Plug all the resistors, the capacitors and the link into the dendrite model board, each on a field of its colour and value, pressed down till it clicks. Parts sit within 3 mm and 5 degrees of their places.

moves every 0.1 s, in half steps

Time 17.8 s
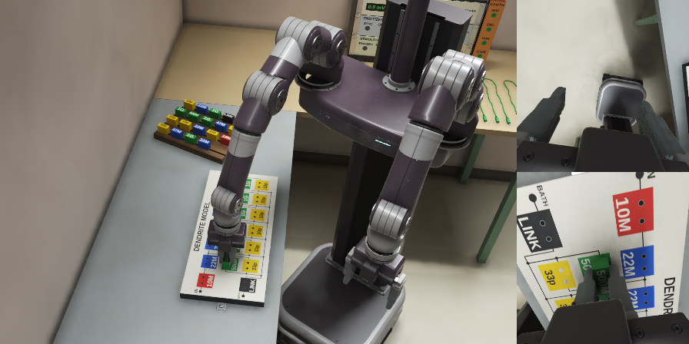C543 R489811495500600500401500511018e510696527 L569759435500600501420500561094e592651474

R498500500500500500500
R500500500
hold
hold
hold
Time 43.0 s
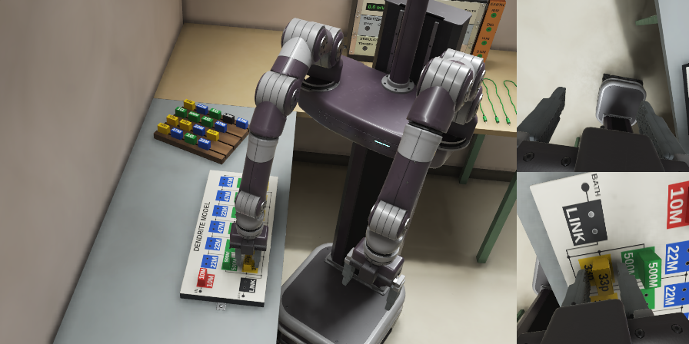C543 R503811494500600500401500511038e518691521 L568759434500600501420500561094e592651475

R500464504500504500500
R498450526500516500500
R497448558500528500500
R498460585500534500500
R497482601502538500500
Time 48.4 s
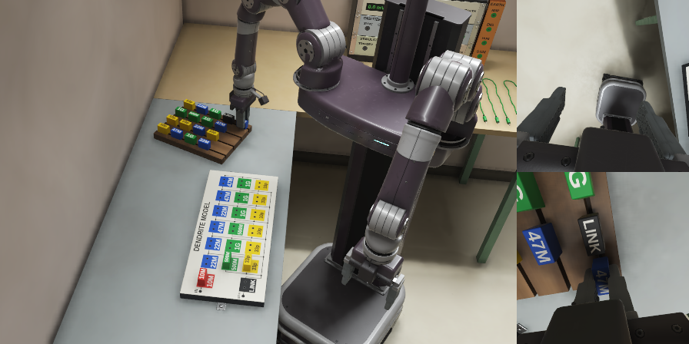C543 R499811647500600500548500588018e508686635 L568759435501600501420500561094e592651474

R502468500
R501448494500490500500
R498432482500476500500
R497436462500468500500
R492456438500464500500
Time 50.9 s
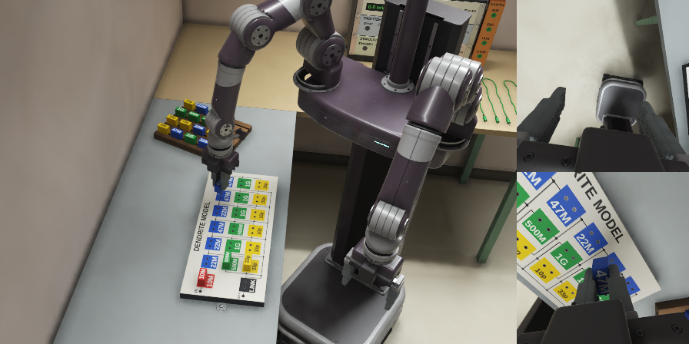C543 R483795550500600501412500547018e503672561 L568760434501600501420500561094e592651474

R488502415498464500500
R488506415498462500500
R489516423498462500500
R492532434498464500500
R494540456498472500500
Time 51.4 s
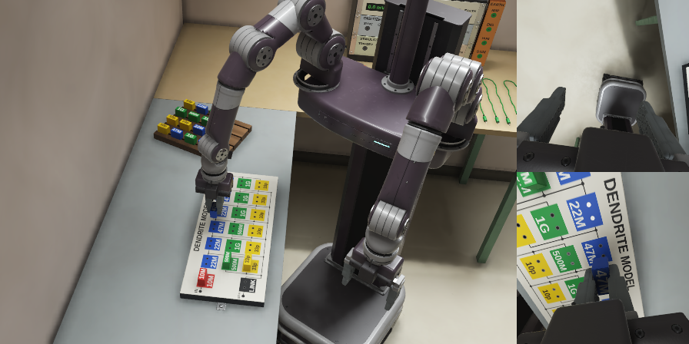C543 R480800530500600501401500515018e503679549 L568760434501600501420500561094e592651474

R498538480498484500500
R500526496
hold
hold
hold
hold
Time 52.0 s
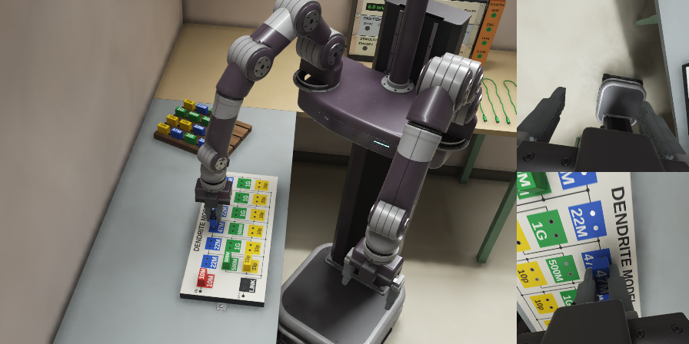C543 R479805528500600500401500511018e502684547 L568760434500600501420500561094e592651474

R502500502
R502504504
R503506506
R500508504
R500508502
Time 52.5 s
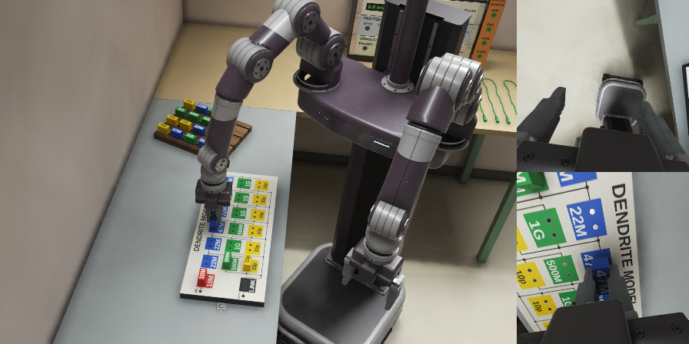C543 R479807529500600500401500511018e502686547 L568760434501600501420500561094e592651474

R500508500
R500508500
R502510502
R502510502
R502514502
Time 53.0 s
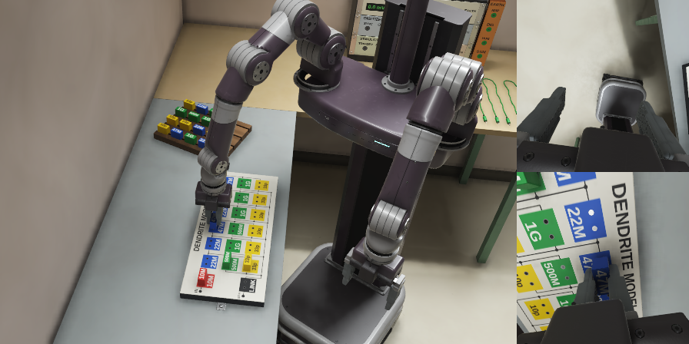C543 R479808529499600500401499511018e501688547 L568759435500600501420500561094e592651474

R502516502
R502516502
R502518502
R502522502
R502524502
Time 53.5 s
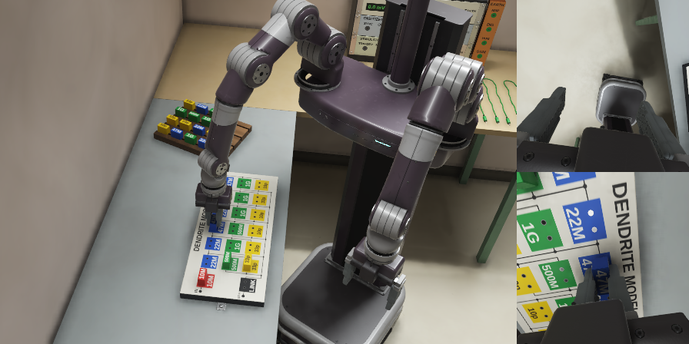C543 R479810529499600500401499511018e501689546 L569759435500600501420500561094e592651474

R502528502
R502530502
R498500500 L498500500
R500500500
hold
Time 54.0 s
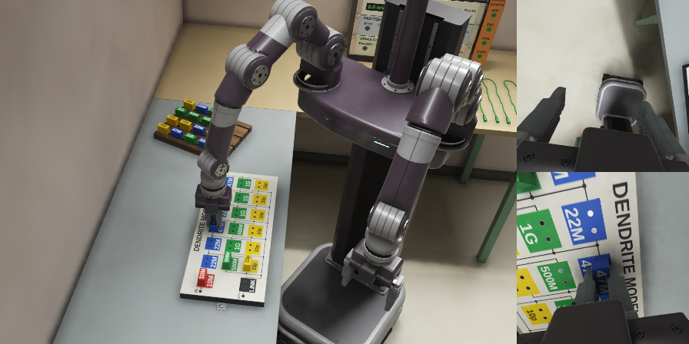C543 R479811529500600500401500511018e501690546 L568760434501600501420500561094e592651474

hold
hold
hold
R500498500
hold
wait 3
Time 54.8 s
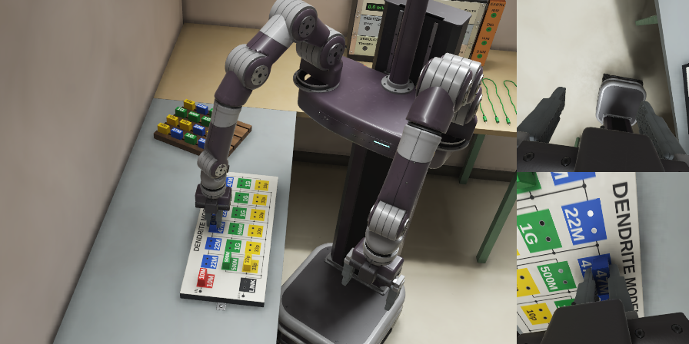C543 R479811529500600500401500511018e501690546 L568760434501600501420500561094e592651474

R500498500500500500520
hold
hold
hold
R502490504500502500500
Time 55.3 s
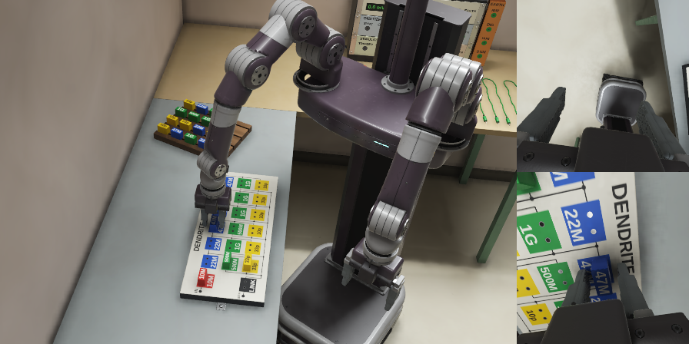C543 R479811529500600500401500511038e501690546 L568760434501600501420500561094e592651474

R504470504500506500500
R501456510500514500500
R498454526500528500500
R496462545500536500500
R495474557500538500500
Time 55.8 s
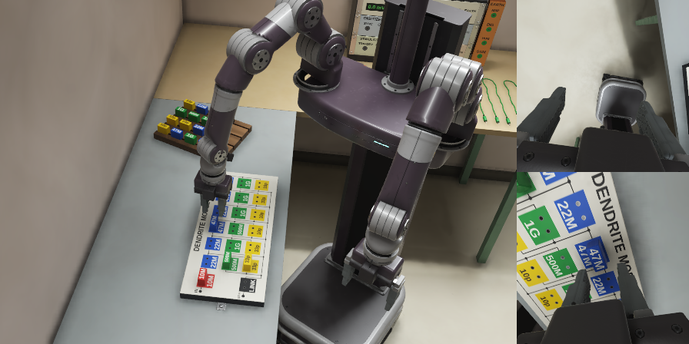C543 R478801534499600500404500529038e501680550 L568760434501600501420500561094e592651474

R494486563500538500500
R492494565500538500500
R492498565502540500500
R494500565502540500500
R492500563500538500500
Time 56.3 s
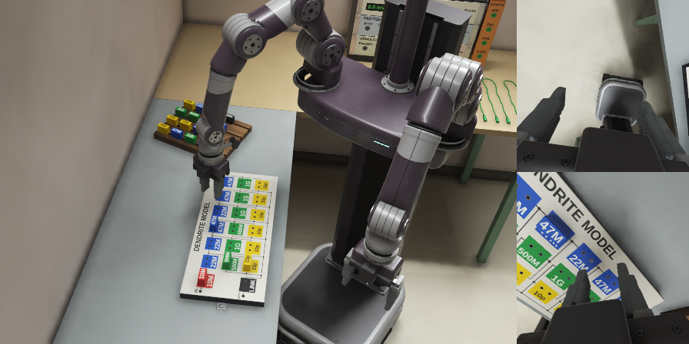C543 R476800551500600500421500562038e498677561 L568760434501600501420500561094e592651474

R492498563500538500500
R494498565502538500500
R494498565502538500500
R492498565502538500500
R492498565502538500500
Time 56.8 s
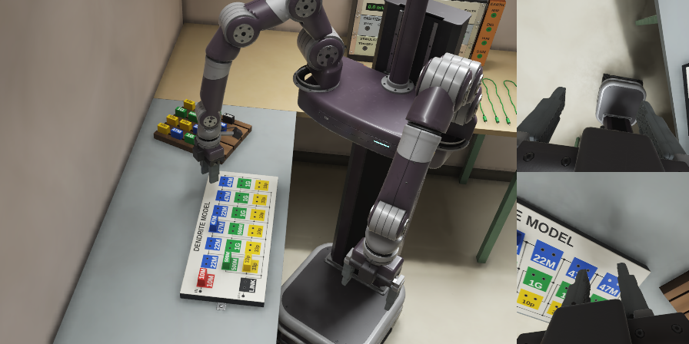C543 R474799568500600500448500586038e495676573 L568760434500600501420500561094e592651474

R492500563500538500500
R492500563500538502500
R492498565502538502500
R494498565502538500500
R492498565502538500500
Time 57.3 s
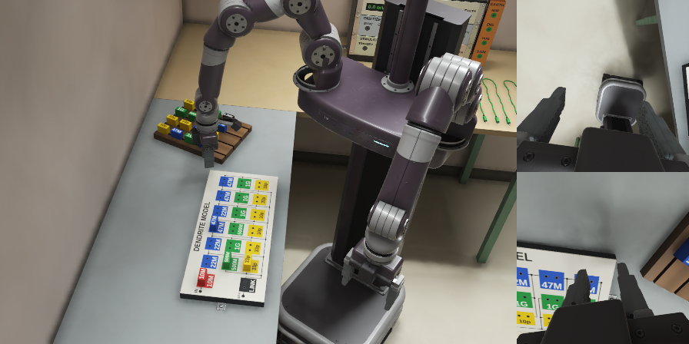C543 R472800584500600500478500598038e493676586 L568760434501600501420500561094e592651474

R492498565502538500500
R494498563500538500500
R494498563500538500500
R492500565502538500500
R492500563502538500500
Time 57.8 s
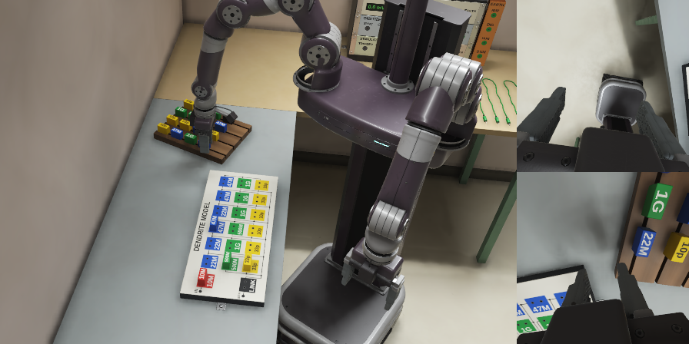C543 R470800603500600499518500598038e492677598 L568760434501600501420500561094e592651474

R494504563502538500500
R492508563502538502500e507518537 Le498500500
R495516551502532500500
R497520534500520500500
R499518516500508500500
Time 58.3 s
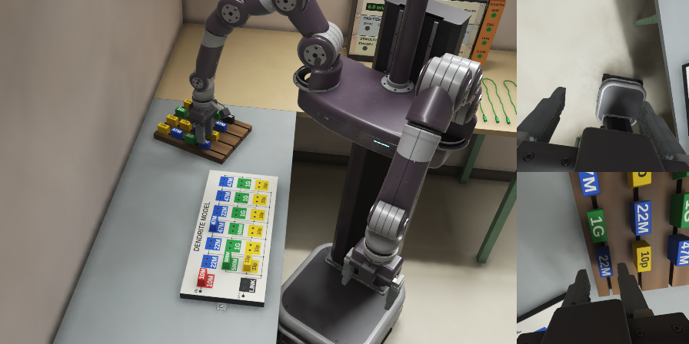C543 R468803617500600499547500589038e493682607 L568760435501600501420500561094e592651474

R503508506
R502500502502500502500
hold
hold
R504514498
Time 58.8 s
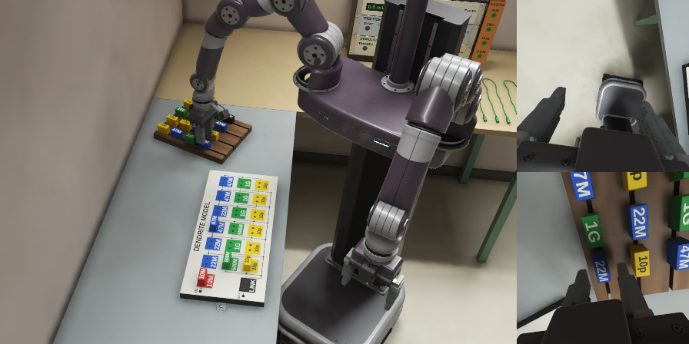C543 R468804618500600500547500588038e493683608 L568760434501600501420500561094e592651474

R504530496
R502528498
R502518500
R502508502
hold
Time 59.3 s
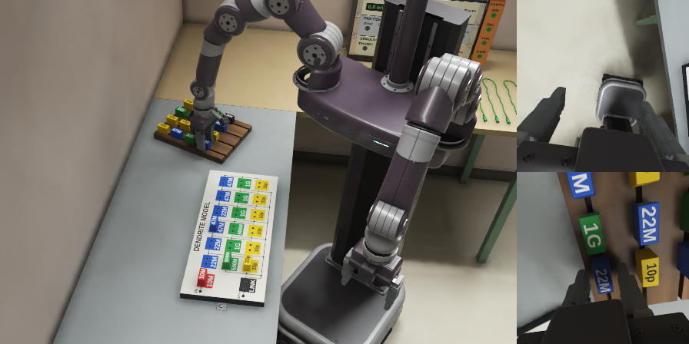C543 R468811617500600500547500588038e491689608 L568760434501600501420500561094e592651474

R502498500
hold
R502498500500500500462
hold
hold
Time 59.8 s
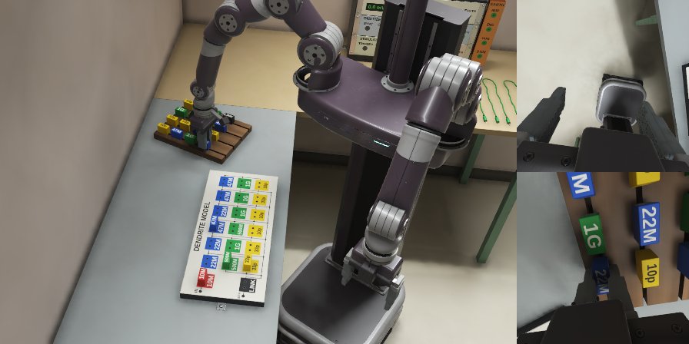C543 R468811617500600500547500588018e491689608 L568760434501600501420500561094e592651474

hold
R502494500
R502478500
R502458498500498500500
R503438490500486500500
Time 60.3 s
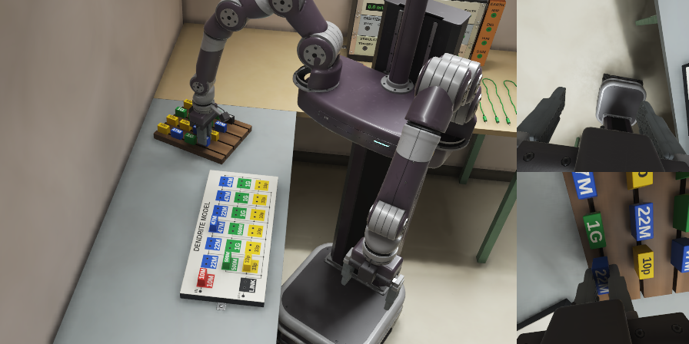C543 R468805617500600500546500589018e492685607 L568760435501600501420500561094e592651474

R506432475500472500500
R507446449498464498500
R507466427498462498500
R508484417500462500500
R508494415500462500500
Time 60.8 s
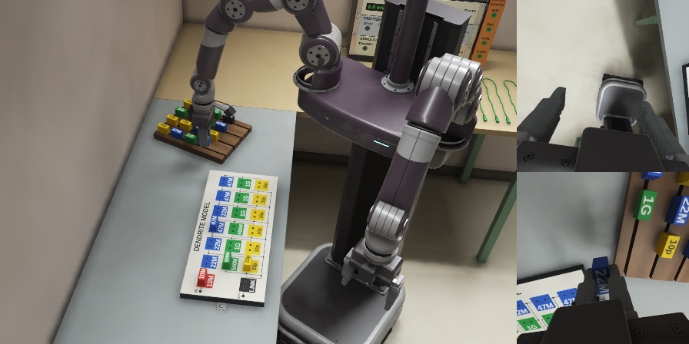C543 R469795600500600501514499599018e494673597 L568760434501600501420500561094e592651474

R508498413498462500500
R508498413498464500500
R510500413498462500500
R510500413498462498500
R510500413498462498500
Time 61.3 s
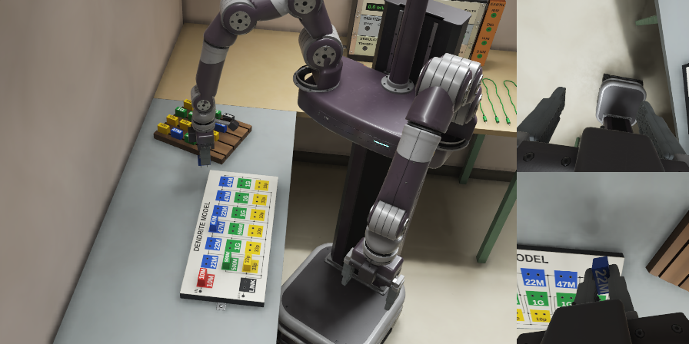C543 R470795577500600501480499598018e494672581 L568760434501600501420500561094e592651474

R508500413498462500500
R508498413498462500500
R508498415498462500500
R508500413498462500500
R508500413498462500500
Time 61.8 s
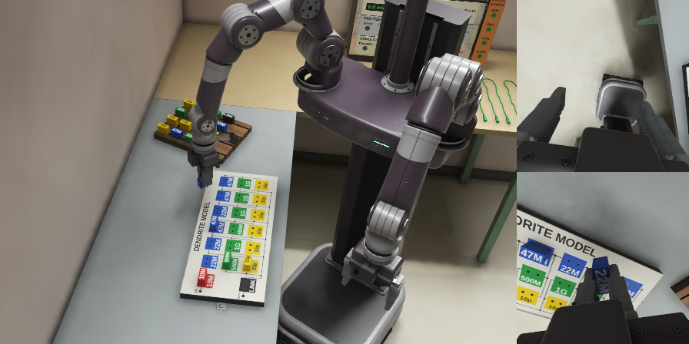C543 R472795553500600501447499585018e496673565 L568760434501600501420500561094e592651474

R508498413498464498500
R510498413498462498500
R508500413498462500500
R508500413498462500500
R508500413498462500500
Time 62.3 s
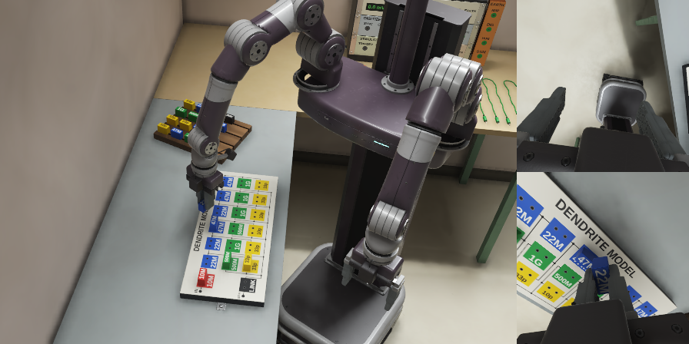C543 R473795532500600501423499564018e500676551 L568760434501600501420500561094e592651474

R508498413498462500500
R508498413498462500500
R508500415498462500500
R508506415498462500500
R506512417498464498500
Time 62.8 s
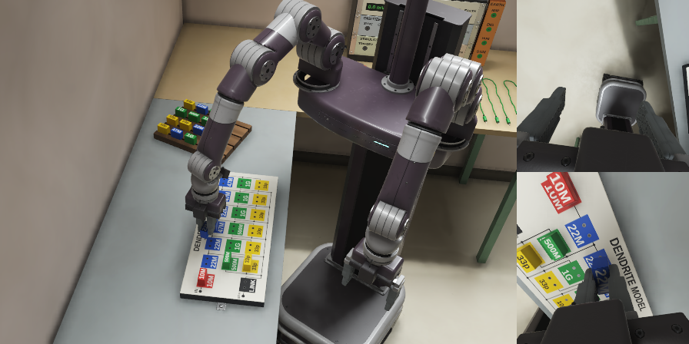C543 R475795507500600501405500531018e504682538 L568760434501600501420500561094e592651474

R506526429498464498500
R505538445498468500500
R505540469498478502500
R503534490
R502518500498498500500e502528502 Le500502498
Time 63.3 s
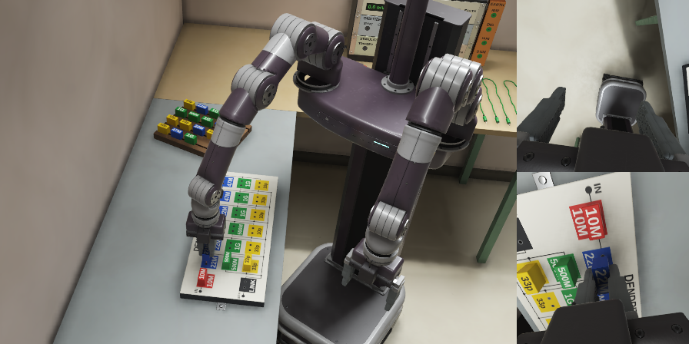C543 R476805497500600500401500512018e505694531 L568760434500600501420500561094e592651474

R500504502
hold
hold
R500500502
R500502504500498500500
R501506506
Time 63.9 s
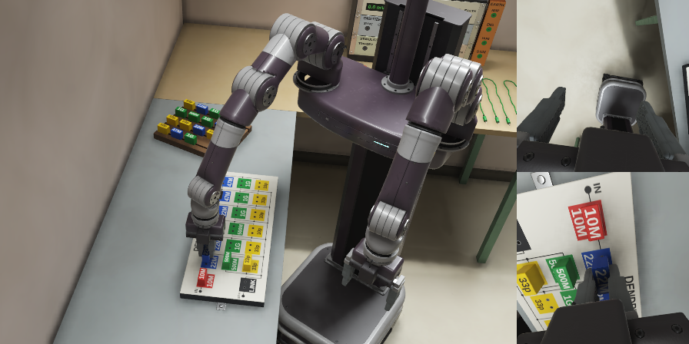C543 R475805497500600500401500511018e505696532 L568760434500600501420500561094e592651474

R500508504
R500508502
R500508502
R500508502
R500508502
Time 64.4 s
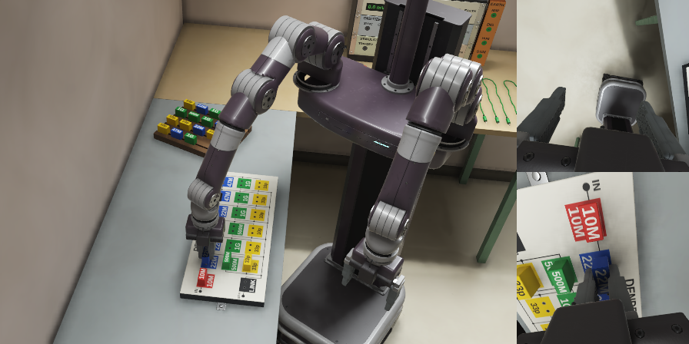C543 R475808497500600500401500511018e505698532 L568760434500600501420500561094e592651474

R500510502
R500512502
R500514502
R500514502
R500516502
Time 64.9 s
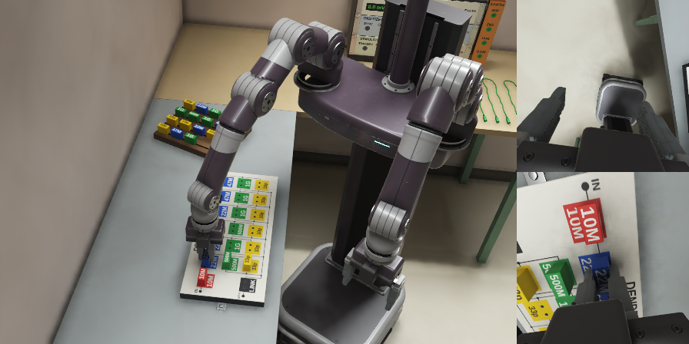C543 R475809497500600500401500511018e504700532 L568760434500600501420500561094e592651474

R500520502
R500524502
R500522502
R500524502
R500530502
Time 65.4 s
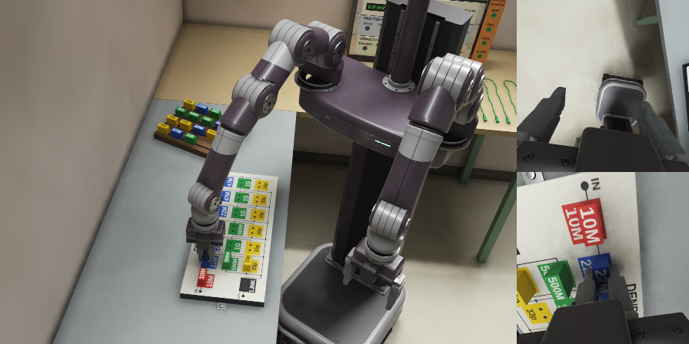C543 R475810497500600500401500511018e504702532 L569760435500600501420500561094e592651474

R500532502
R498502500
hold
hold
hold
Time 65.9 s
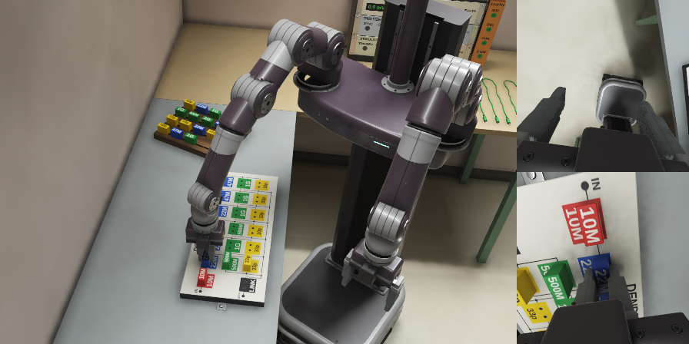C543 R475810497500600500401500511018e504701532 L568760434501600501420500561094e592651474

hold
hold
R500500500500500500500
hold
hold
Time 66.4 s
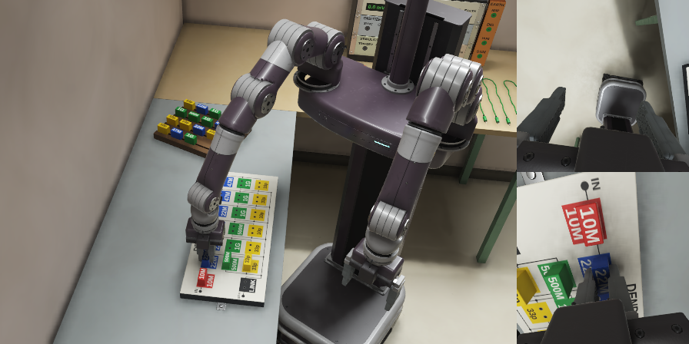C543 R475810497500600500401500511018e504701532 L568760434500600501420500561094e592651474

hold
R500498502
hold
hold
hold
R500498502500500500520
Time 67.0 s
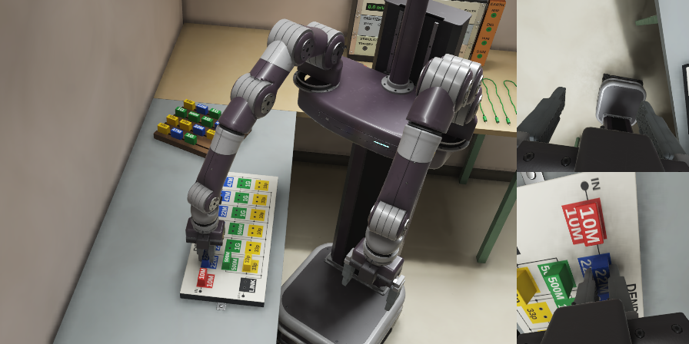C543 R475810497500600500401500511018e504701532 L568760434500600501420500561094e592651474

hold
hold
hold
R502498502
R502482502500502500500
R502464504500506502500
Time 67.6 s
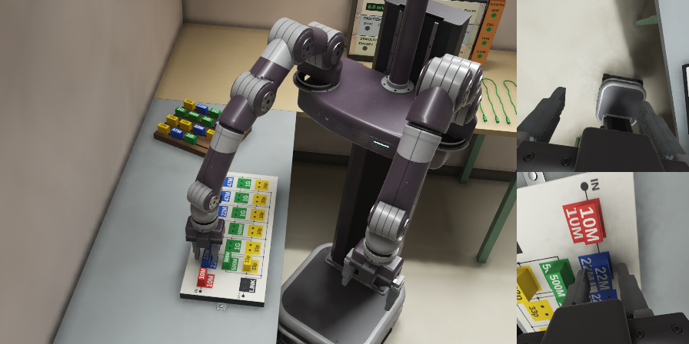C543 R475808497500600500401500512038e504699532 L568760434501600501420500561094e592651474

R500452526500518502500
R499450556500532500500
R499464580500538498500
R498482593500540498500
R499494597502540500500
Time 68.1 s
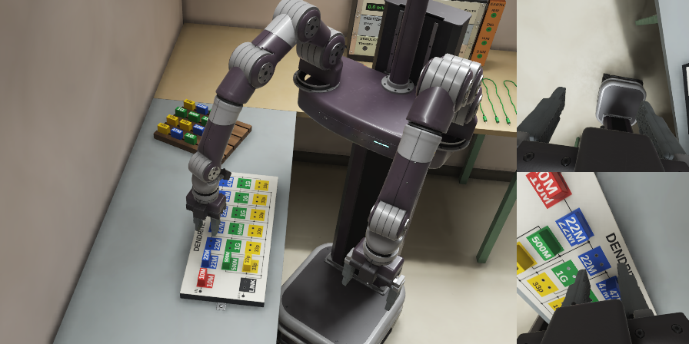C543 R475799515500600499409500541038e503685540 L568760434500600501420500561094e592651474

R499498599502540500500
R499500599502540500500
R499498599502540500500
R499498599502540500500
R499500597502540500500
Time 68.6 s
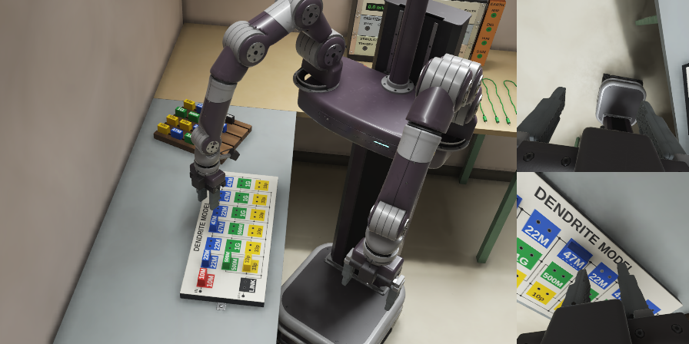C543 R475799541500600500430500572038e499679554 L568760434500600501420500561094e592651474

R499500597502538500500
R501498596502538500500
R499498597500540502500
R499500599500540502500
R501500598502540500500
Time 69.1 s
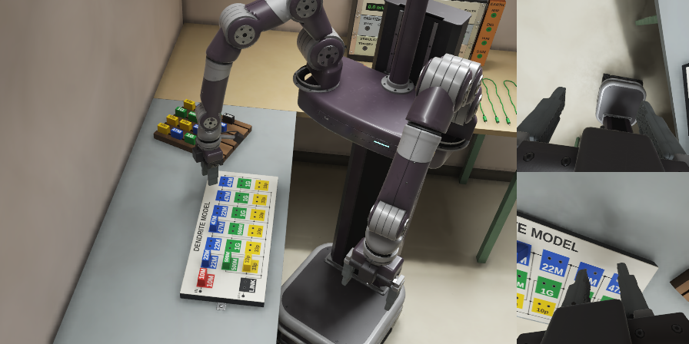C543 R474799567500600499460501592038e495676570 L568760434500600501420500561094e592651474

R501498596502540500500
R499498597502540500500
R499500599502540500500
R499500599502540500500
R499500599502540500500e506506568 Le500500500
